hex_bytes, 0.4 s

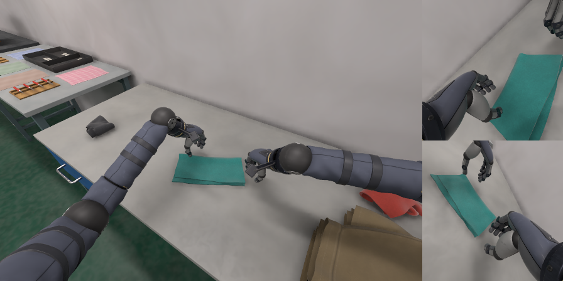R 146 506 391, -1 100 4, -33 -4 94, 29, tips 15 25 124, 21 68 125, 4 69 125, -13 69 122, -28 71 109. L -61 506 512, 0 100 0, -62 0 -79, 46, tips 15 -16 124, 21 -77 125, 4 -78 125, -13 -77 122, -28 -80 109. Base. Head 0 42. Camera 1389, 0 67 74, 100 0 0

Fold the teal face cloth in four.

5D77047A287581B683B2B8008008008008008008008008008008008008008008009C67517F57F27F2B52854800800800800800800800800800800800800800800800800800800800800
